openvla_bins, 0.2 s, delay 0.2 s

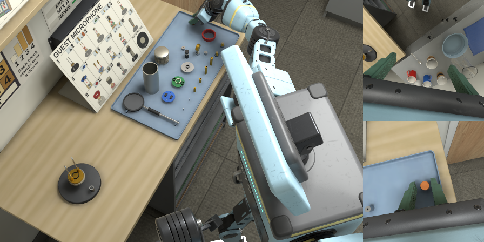R 53 -443 1891, -55 15 82, 46 -77 44, 30. L -8 306 987, -1 49 87, 24 85 -48, 110. Base. Camera 1464, 1 -49 -87

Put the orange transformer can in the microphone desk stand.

128 128 129 128 128 128 69 128 128 128 128 128 128 255 128 128 128
